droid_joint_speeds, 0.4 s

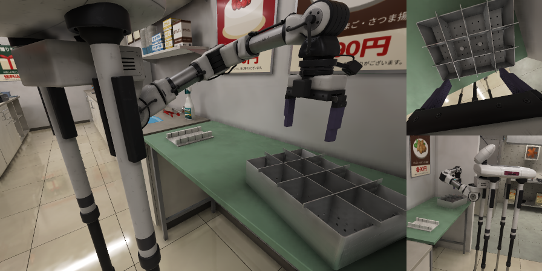R joints 22 113 81 96 -114 -96 -82, 378 -479 236, 0 0 -100, -62 -78 0, 110. Torso joints 631. Base. Camera -109 -502 376, 79 52 -33, 54 -84 -4

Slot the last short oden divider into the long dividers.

done
